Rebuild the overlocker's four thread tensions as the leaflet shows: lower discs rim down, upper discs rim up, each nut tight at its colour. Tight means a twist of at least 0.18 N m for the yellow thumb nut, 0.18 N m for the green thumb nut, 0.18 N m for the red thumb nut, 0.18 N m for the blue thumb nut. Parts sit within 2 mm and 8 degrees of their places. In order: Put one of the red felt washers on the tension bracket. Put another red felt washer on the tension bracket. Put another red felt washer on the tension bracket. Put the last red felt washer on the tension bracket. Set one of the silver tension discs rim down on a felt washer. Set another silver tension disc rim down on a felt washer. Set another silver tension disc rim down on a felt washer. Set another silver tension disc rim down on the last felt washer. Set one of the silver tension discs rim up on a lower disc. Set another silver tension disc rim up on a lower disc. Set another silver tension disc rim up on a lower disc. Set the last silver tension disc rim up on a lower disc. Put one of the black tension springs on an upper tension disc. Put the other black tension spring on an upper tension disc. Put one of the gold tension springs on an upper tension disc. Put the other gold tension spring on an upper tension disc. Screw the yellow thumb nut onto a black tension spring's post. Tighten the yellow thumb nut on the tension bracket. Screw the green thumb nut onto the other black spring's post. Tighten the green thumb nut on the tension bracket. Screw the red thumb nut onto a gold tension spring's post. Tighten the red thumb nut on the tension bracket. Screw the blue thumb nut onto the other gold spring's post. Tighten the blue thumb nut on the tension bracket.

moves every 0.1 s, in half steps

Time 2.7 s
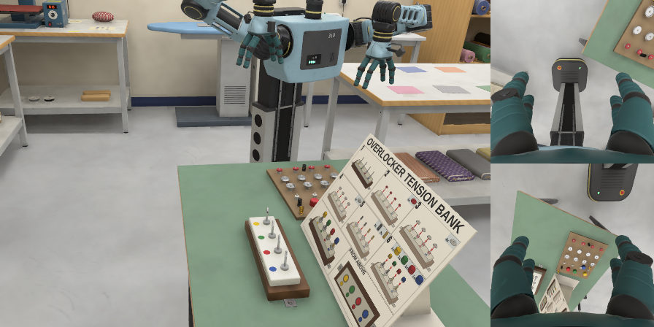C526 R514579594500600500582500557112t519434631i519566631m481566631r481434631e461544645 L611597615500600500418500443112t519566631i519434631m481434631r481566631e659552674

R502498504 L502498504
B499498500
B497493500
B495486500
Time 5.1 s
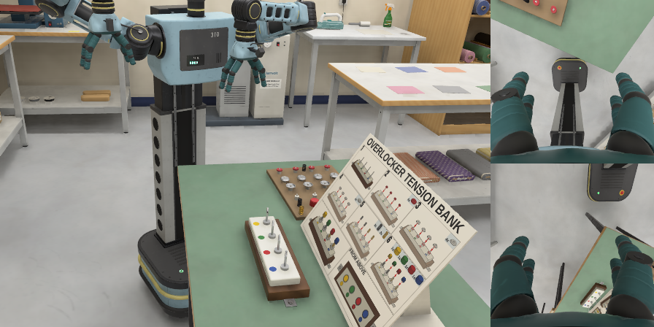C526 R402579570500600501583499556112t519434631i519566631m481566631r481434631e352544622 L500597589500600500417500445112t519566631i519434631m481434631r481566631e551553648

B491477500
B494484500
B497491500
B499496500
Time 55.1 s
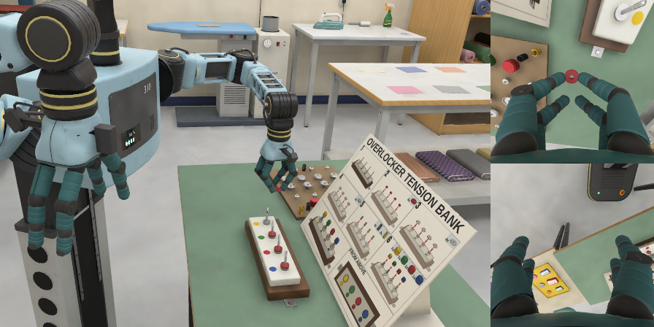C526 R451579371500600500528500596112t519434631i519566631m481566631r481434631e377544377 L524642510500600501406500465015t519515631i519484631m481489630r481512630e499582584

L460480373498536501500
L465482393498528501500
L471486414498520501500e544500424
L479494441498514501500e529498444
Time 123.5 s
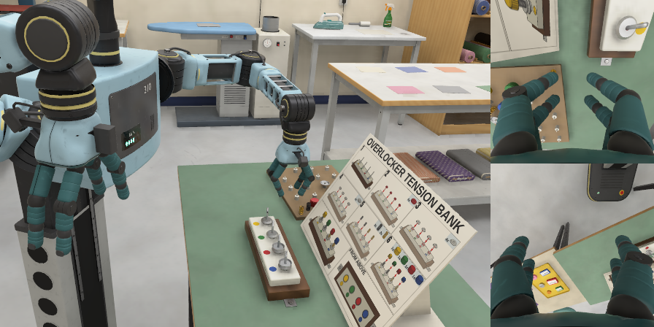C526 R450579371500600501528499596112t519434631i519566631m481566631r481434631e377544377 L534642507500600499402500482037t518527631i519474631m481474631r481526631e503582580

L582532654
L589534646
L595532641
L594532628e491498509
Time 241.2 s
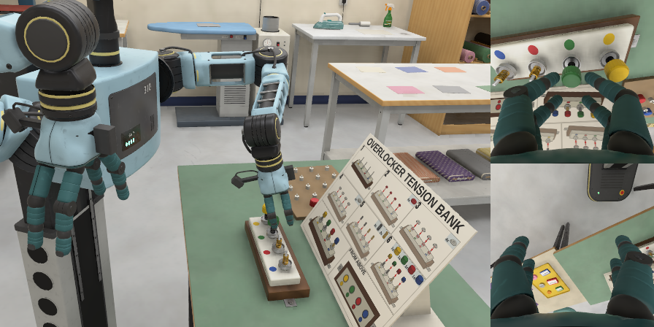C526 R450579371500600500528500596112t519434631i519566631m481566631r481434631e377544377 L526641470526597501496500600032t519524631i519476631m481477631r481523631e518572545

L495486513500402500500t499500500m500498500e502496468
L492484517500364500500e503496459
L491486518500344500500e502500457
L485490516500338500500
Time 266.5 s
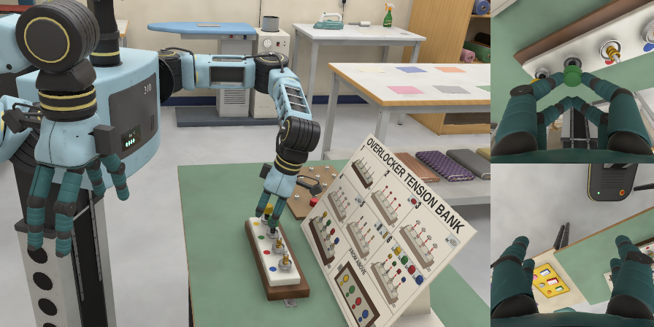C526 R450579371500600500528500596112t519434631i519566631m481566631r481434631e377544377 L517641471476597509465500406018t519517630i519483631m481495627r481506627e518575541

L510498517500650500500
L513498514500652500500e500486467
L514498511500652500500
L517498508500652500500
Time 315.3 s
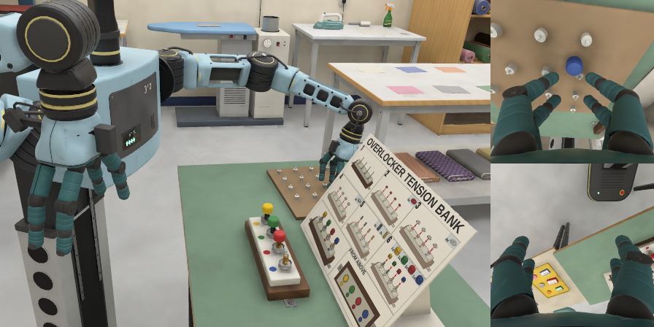C526 R451579371500600500528500596112t519434631i519566631m481566631r481434631e377544377 L569652538475596492532501405035t519525631i519475631m481475631r481525631e512580565

hold
hold
L497500499500500500500
hold
L498510501
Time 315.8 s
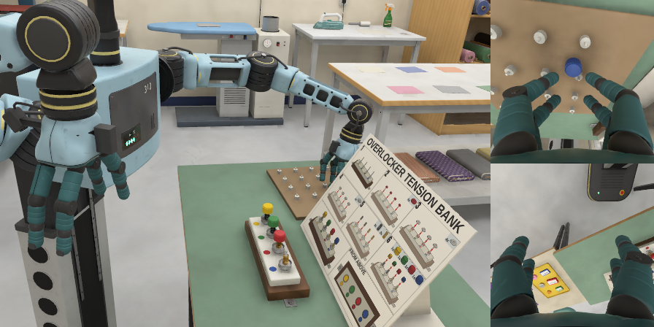C526 R451579371500600500528500596112t519434631i519566631m481566631r481434631e377544377 L569652538476597492532500405035t519525631i519475631m481475631r481525631e512580565

L498518501
L498526501
L498528501t500495500i500505500m500505500r500496500
L498524501
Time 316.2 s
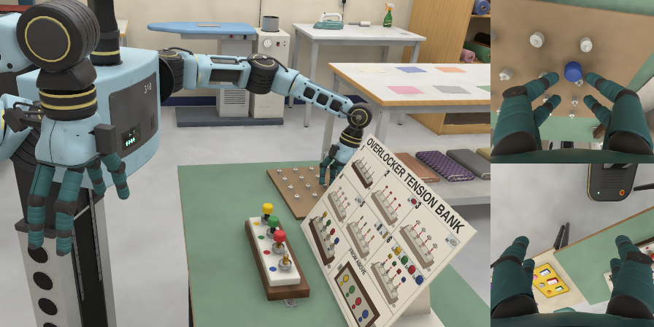C526 R451579371500600500528500596112t519434631i519566631m481566631r481434631e377544377 L569655538475597492532500405034t519525631i519475631m481475631r481525631e512582564

L498516501t500495500i500505500m500505500r500496500
L498510501t500495500i500505500m500505500r500496500
L498504501i500504500r500496500
Lt500499500i500501500m500501500r500499500
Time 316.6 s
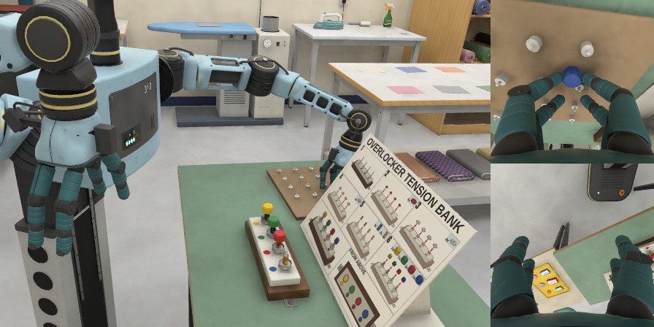C526 R450579371500600500528500596112t519434631i519566631m481566631r481434631e377544377 L569658538475597492532500405023t519519631i519480631m481482631r481520631e512583564

Lt500497499i500506498m500505498r500496499
Lt500495498i500509497m500507497r500494498
hold
Lt500494498m500505498r500495498
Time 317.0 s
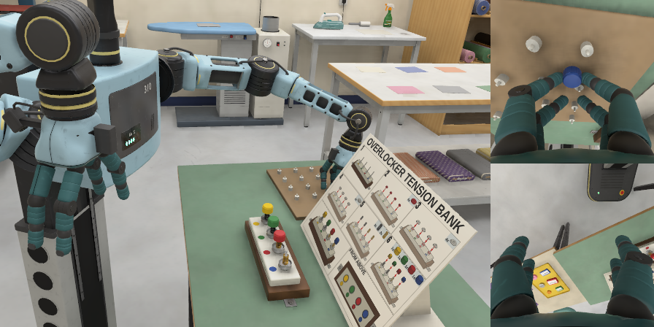C526 R450579371500600500528500596112t519434631i519566631m481566631r481434631e377544377 L569658538475597492532500405021t519518631i519481631m481488629r481515629e512583564

Lr500497499
Lm500502500
hold
hold
L497500499
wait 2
L496486500
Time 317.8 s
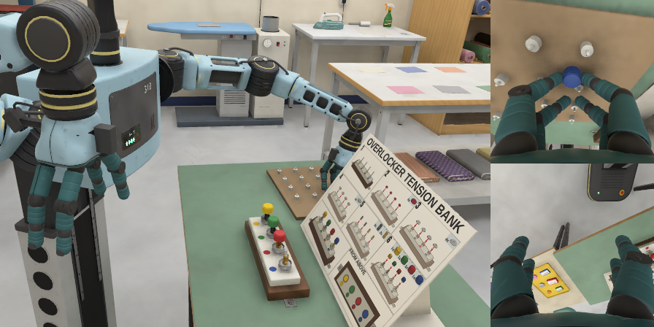C526 R451579371500600500528500596112t519434631i519566631m481566631r481434631e377544377 L569658538476597492532500405021t519518631i519481631m481491628r481512628e512583564

L496472500
L493454499500498500500e497472512
L487442495500496500500
L473442489500490500500t500496499m500498501r500501501
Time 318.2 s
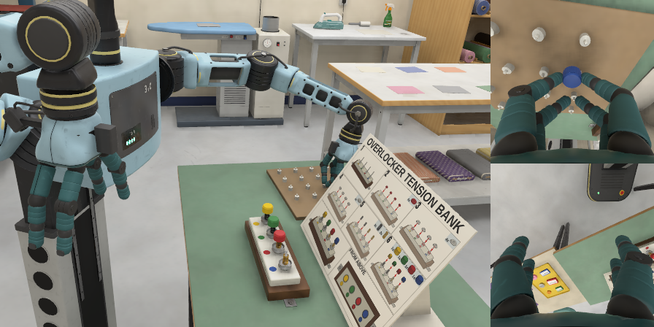C526 R451579371500600500528500596112t519434631i519566631m481566631r481434631e377543377 L568651537476597492534500406021t519518631i519481631m481491628r481512628e511580566

L456450481500482500500t500497499i500505498m500496501r500503501
L428460465498468501500i500505499
L404466451498454501500
L383470431499438503500t500496499i500506498m500500501
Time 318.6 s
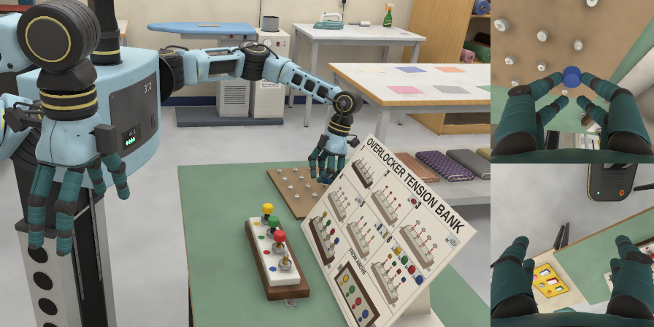C526 R451579371500600500528500596112t519434631i519566631m481566631r481434631e377543377 L558645531479597488550500413021t519518631i519481631m481487629r481514629e506575575

L375470418499426503500i500508498m500502500r500499500
L376470406499418503500t500495499r500498500
L382470396496414502500i500509497m500503498r500497499
L391472388496410502500t500494498
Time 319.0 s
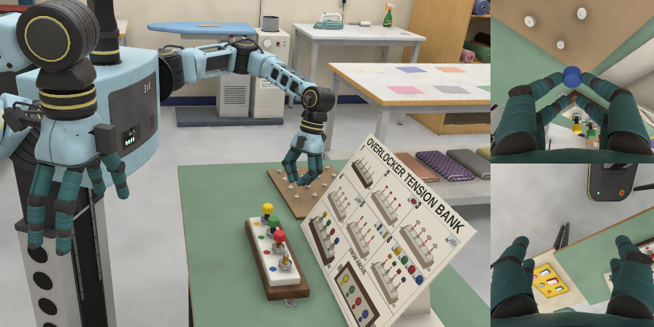C526 R450579371500600500528500596112t519434631i519566631m481566631r481434631e377543377 L541641519485597481578500437021t519518631i519481631m481489629r481513629e499574584

L401472381496406502500m500502499e501484497
L415472372497404504500e524476471
L427472364497404504500
L442476359496404502500
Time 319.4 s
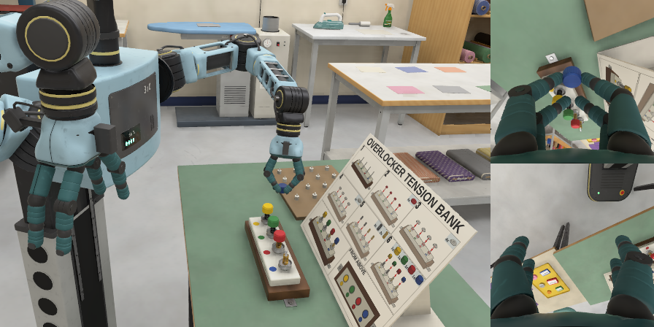C526 R450579371500600500528500596112t519434631i519566631m481566631r481434631e377544377 L528637499496597476599500484020t519517631i519481631m481491628r481512628e501571582

L455480353496404502500
L469488351496404502500
L483494347496406500500
L495498345497408499500
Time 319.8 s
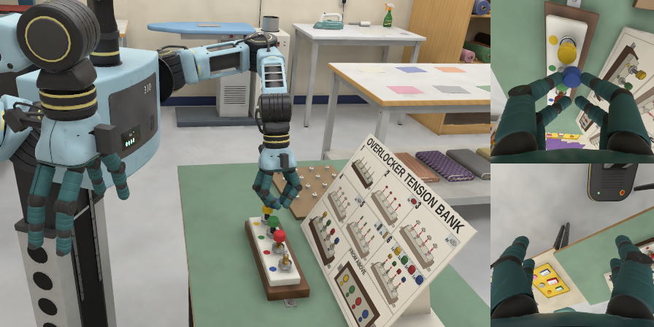C526 R451579371500600500528500596112t519434631i519566631m481566631r481434631e377544377 L524635473510597478591500540020t519517631i519481631m481491628r481512628e512566563

L507500346497412499500e539484326
L516500351497420499500
L522502364497430499500
L520502384496444497500
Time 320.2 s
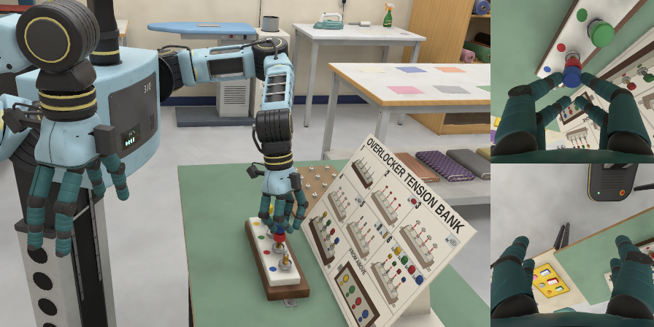C526 R450579371500600500528500596112t519434631i519566631m481566631r481434631e377543377 L527635450518597484567500575020t519517631i519481631m481491628r481512628e517565537

L520504406496456497500
L516506435496470497500
L512506459497482499500
L506506480497490499500
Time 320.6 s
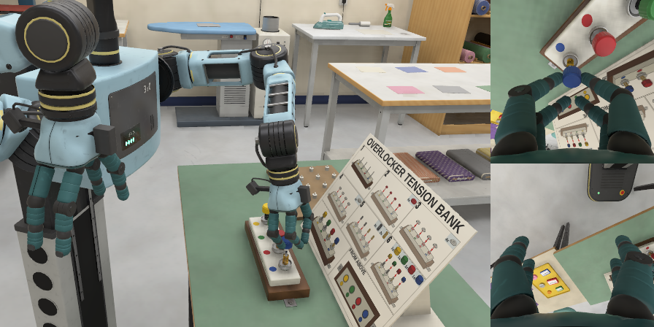C526 R450579371500600500528500596112t519434631i519566631m481566631r481434631e377543377 L530636440521597487553500585020t519517631i519481631m481491628r481512628e516566523

hold
Lt500497499i500507498m500497501r500502501
Li500506498r500503501
L498498501m500497501
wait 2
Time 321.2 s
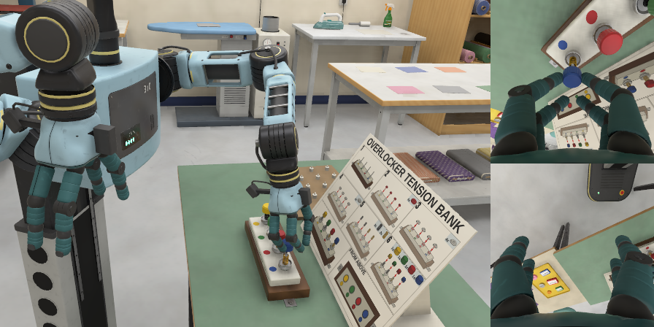C526 R450579371500600500528500596112t519434631i519566631m481566631r481434631e377543377 L530637439522597486552500585021t519518631i519481631m481488629r481514629e516567522

hold
hold
L500498504
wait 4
L497502504
L497506504
L497508504
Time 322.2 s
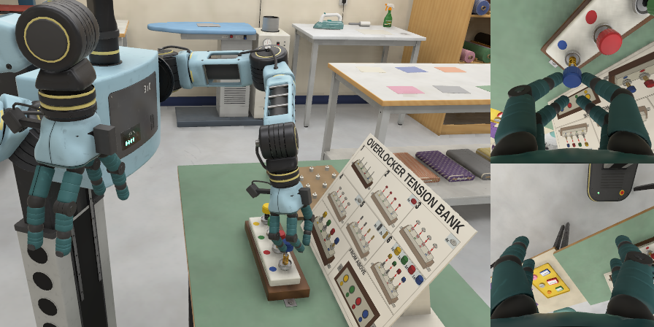C526 R450579371500600500528500596112t519434631i519566631m481566631r481434631e377543377 L530637439522597486552500585021t519518631i519481631m481488629r481514629e516567522

L497510504
L497510504
L497510504
L498510501
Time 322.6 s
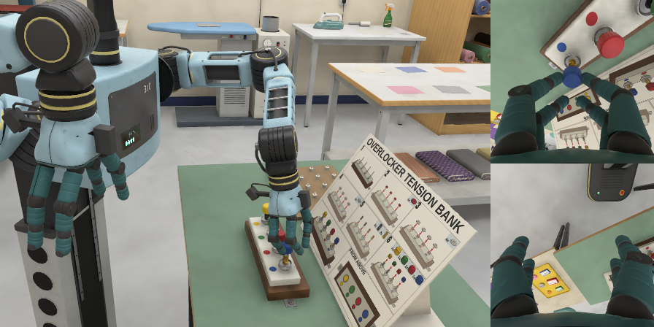C526 R450579371500600500528500596112t519434631i519566631m481566631r481434631e377543377 L530639440522597486552500585021t519518631i519481631m481488629r481514629e516568522

L498510501
L499508503
L499506503
L499504503
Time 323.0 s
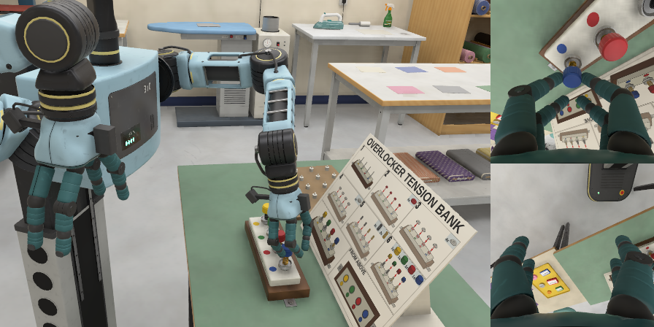C526 R450579371500600500528500596112t519434631i519566631m481566631r481434631e377543377 L530640439522597486552500585021t519518631i519481631m481488629r481514629e516568521

hold
hold
hold
L495500498500548500500t500494499i500508498m500502500r500498500
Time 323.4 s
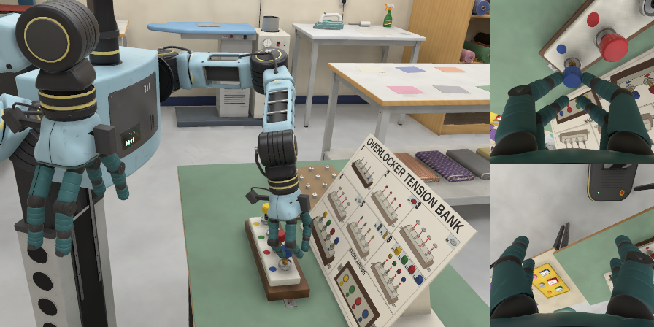C526 R450579371500600500528500596112t519434631i519566631m481566631r481434631e377543377 L530641439522597486553500585021t519518631i519481631m481488629r481514629e516569521

L491500495500596500500i500509497m500503499r500497499
L487500495500636500500i500510497
L484498494499652498500t500492497i500512496m500504498r500496498
L483500497497658499500t500491497i500514495m500505498r500495498
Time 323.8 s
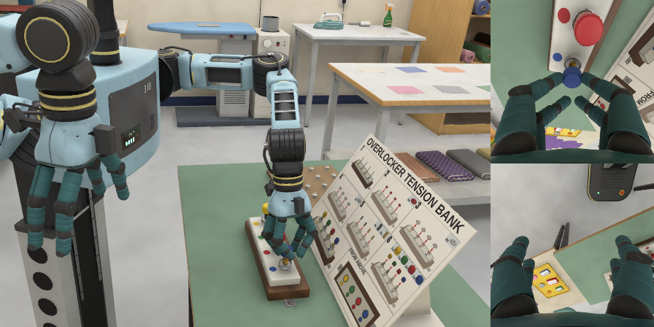C526 R451579371500600500528500596112t519434631i519566631m481566631r481434631e377543377 L528641438508597476595500532020t519518631i519482631m481491628r481511628e517571526

L480498500497658499500t500490497i500516495m500506498r500494498
L480500505498660501500t500489496i500518493m500507497r500493497
L482500509498660501500t500488495i500519492m500507497r500493497
L484500512498660501500t500487495i500520492r500493497
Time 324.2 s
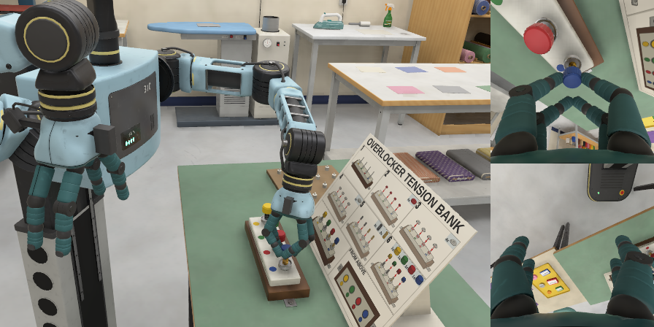C526 R450579371500600500528500596112t519434631i519566631m481566631r481434631e377543377 L525641438486597479586501448019t519517631i519482631m481495627r481507627e517577525

L484498514498660501500
L488498517498660501500m500506497
L492498520498660501500
L496498520498660501500
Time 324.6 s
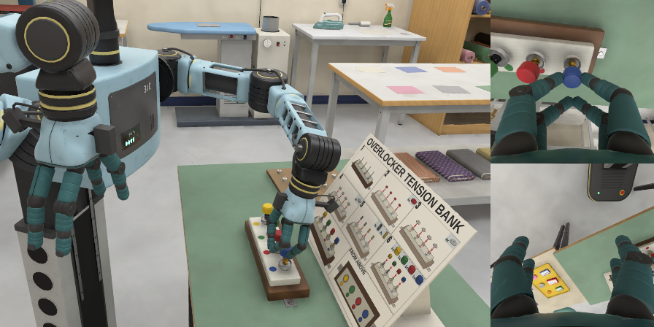C526 R450579371500600500528500596112t519434631i519566631m481566631r481434631e377543377 L523641441474597496516501401019t519517631i519482631m481495627r481507627e515580517

L499498521498660501500
L503498521500660500500
L507498519499660498500
L510498515499660498500
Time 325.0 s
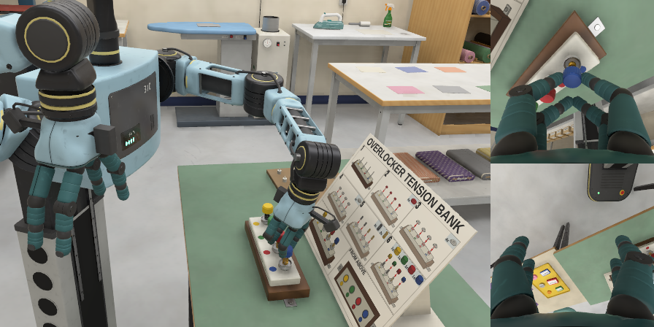C526 R450579371500600500528500596112t519434631i519566631m481566631r481434631e377543377 L523641444478597515444500417019t519517631i519482631m481495627r481507627e512579508

L513498514500658500500
L513498509500658500500
L516498506500660500500
L516498501500660500500
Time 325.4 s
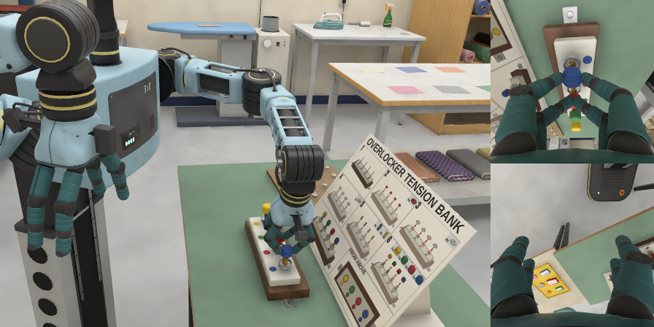C526 R450579371500600500528500596112t519434631i519566631m481566631r481434631e377543377 L526641445497597525401500489019t519517631i519482631m481495627r481507627e511577506

L515498499502660499500
L514498496502658499500
L512498492500658500500
L510498489500658500500
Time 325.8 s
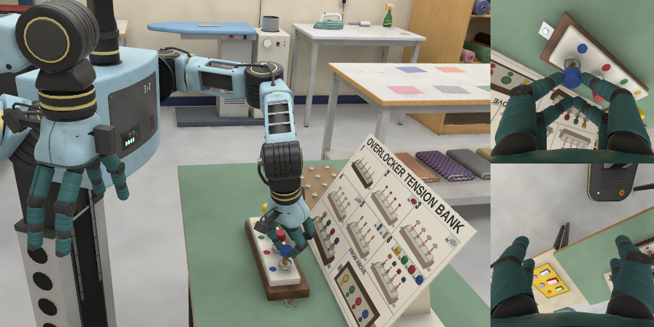C526 R450579371500600501528500596112t519434631i519566631m481566631r481434631e377543377 L529641444520597517435500576019t519517631i519482631m481495627r481507627e513574509

L507498488500652500500t500491497i500515494m500505498r500495498
L505498491502616499500t500497499i500505498m500502499r500498499
L502498495502572499500t500501500i500499500m500499500r500501500
L501498497500534500500t500503500i500497500m500497500r500503500
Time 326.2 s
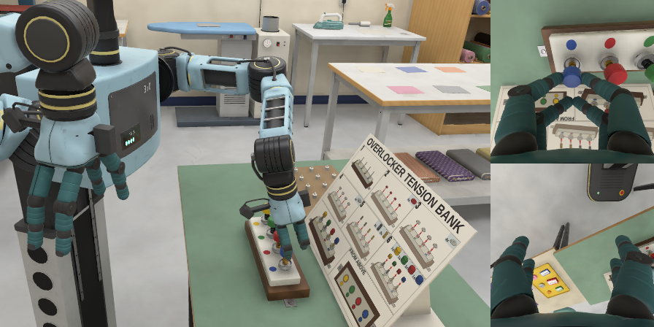C526 R450579371500600500528500596112t519434631i519566631m481566631r481434631e377543377 L530641442526596503490500599022t519519631i519480631m481494627r481508627e515572515

Lt500505500i500496500m500495500r500505500
L501500502t500506500i500494500m500488502r500510502
Lt500505500i500497500m500486503r500511503
Lt500502500m500488503r500510503
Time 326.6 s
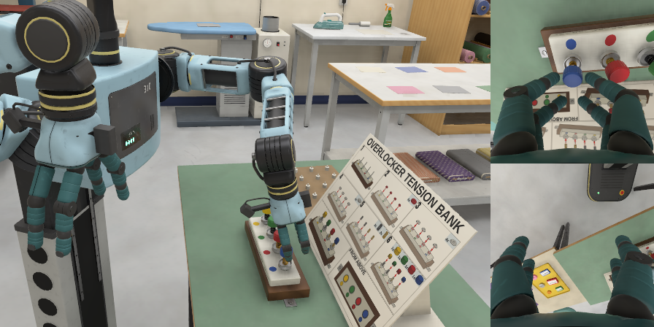C526 R450579371500600500528500596112t519434631i519566631m481566631r481434631e377543377 L531641442526597501493500600033t519525631i519476631m481483629r481518629e515572516

Lm500492502r500507502
L497498504500492500500t500499500
L497492508500454500500m500497501r500503501
L495486513500408500500
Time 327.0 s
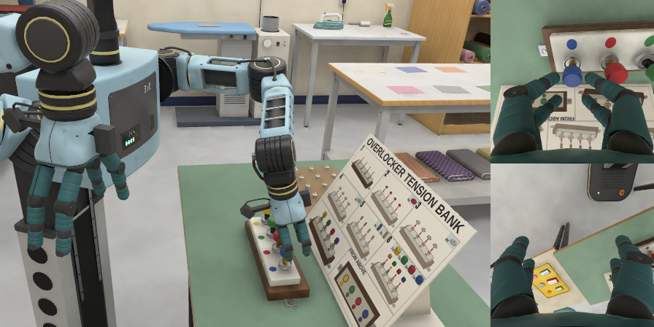C526 R450579371500600500528500596112t519434631i519566631m481566631r481434631e377543377 L531641442526597503487500599033t519524631i519476631m481477631r481523631e515572516

L492482517500372500500
L488484517500356500500
L485490516500350500500
L483494515500348500500
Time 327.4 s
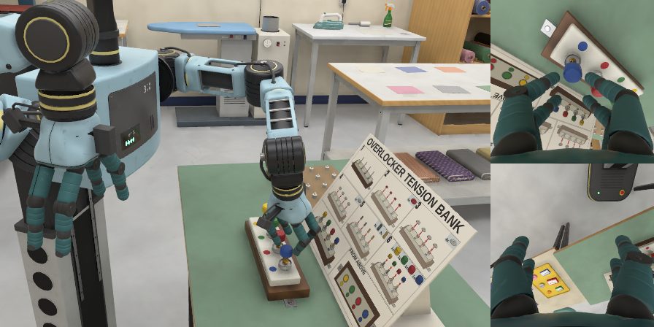C526 R450579371500600500528500596112t519434631i519566631m481566631r481434631e377543377 L529638445515597521418500558032t519524631i519476631m481476631r481524631e513573510

L481498511500346500500
L479498508500346500500
L479500503500346500500
L479500499502348499500
